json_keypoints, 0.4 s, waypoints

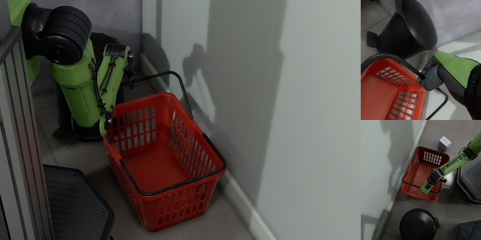R 556 -191 353, 8 -36 -93, 89 45 -10, 0, tips 9 44 121, 18 46 122, 7 45 63, -10 43 56. Camera -992 -575 1603, 75 10 -66, 16 -99 4
{"arm": {"points": [546.5, -147.8, 464.6, 547.1, -196.0, 354.2, 564.9, -187.0, 352.2], "thumb": [8.8, 44.2, 121.1], "index": [17.8, 45.7, 121.7], "middle": [6.6, 44.9, 62.8], "ring": [-10.2, 43.2, 55.9]}}

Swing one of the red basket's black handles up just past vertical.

{"arm": {"points": [531.7, -156.3, 475.6, 532.2, -205.8, 365.9, 550.0, -196.9, 363.7], "thumb": [10.0, 42.6, 121.0], "index": [17.9, 48.6, 121.3], "middle": [6.6, 45.0, 63.8], "ring": [-10.2, 43.2, 56.9]}}
